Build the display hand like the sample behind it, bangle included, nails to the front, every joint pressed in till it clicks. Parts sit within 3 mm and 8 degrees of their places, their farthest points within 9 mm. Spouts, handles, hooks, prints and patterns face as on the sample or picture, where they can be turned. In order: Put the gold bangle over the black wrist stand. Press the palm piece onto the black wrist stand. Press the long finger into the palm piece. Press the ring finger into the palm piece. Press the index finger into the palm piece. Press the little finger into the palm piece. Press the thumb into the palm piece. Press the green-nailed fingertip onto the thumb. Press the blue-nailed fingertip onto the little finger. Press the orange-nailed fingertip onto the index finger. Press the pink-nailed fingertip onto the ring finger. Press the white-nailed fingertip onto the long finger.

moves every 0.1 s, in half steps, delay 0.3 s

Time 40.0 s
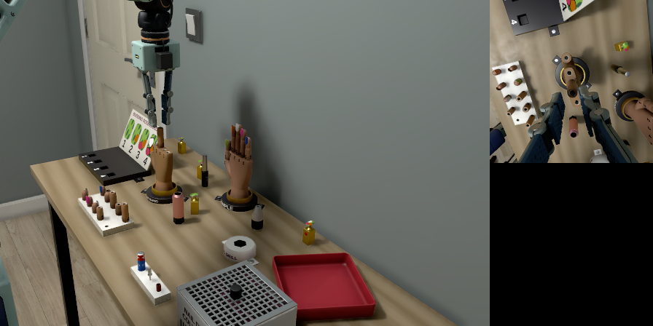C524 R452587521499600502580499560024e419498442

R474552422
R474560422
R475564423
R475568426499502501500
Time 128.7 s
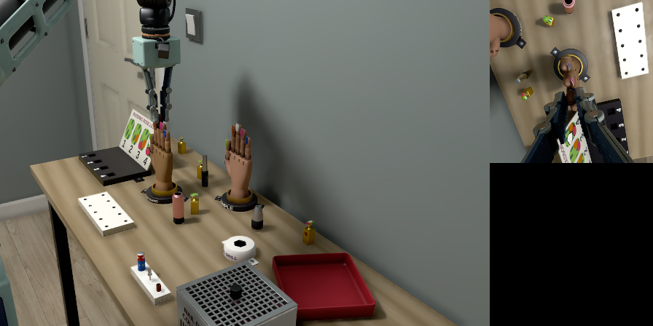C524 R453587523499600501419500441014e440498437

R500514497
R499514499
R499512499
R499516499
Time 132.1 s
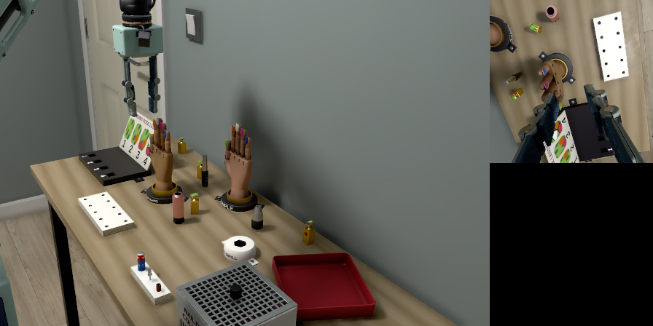C524 R442579514500600501420501440041e435486428

R481502483
R491502492499498501500
hold
hold
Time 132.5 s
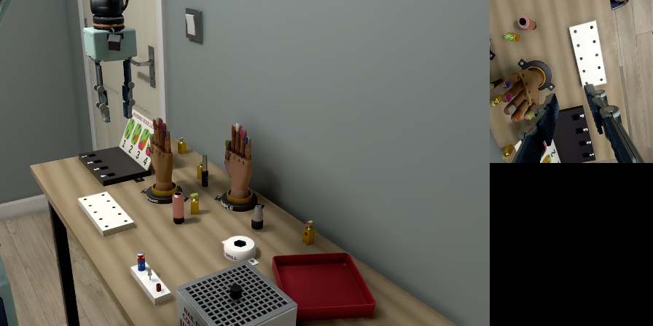C524 R431579504500600501420501440041e431478421

hold
hold
hold
hold
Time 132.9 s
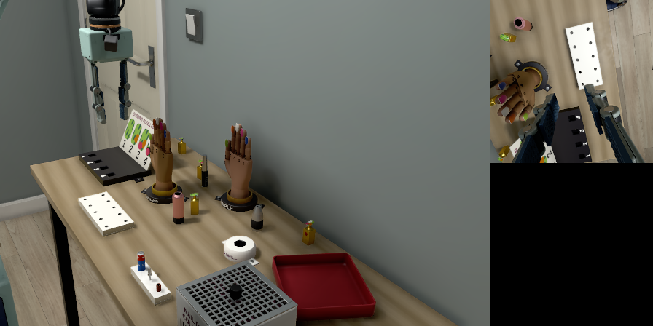C524 R430580503499600501420500440041e431478420

hold
hold
hold
hold
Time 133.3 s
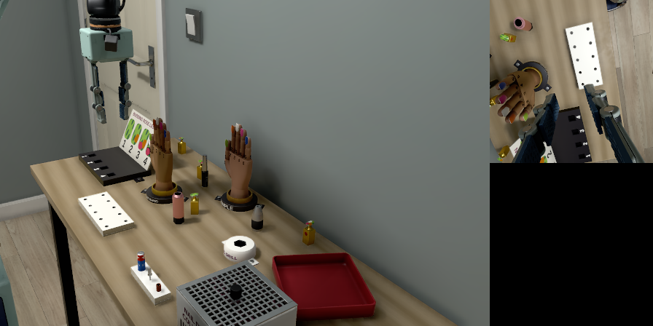C524 R430580503499600501420500440041e431478421

hold
hold
hold
hold
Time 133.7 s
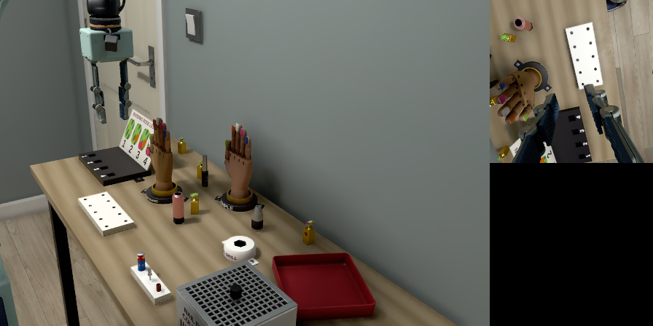C524 R430580503499600501420500440041e431478421

done
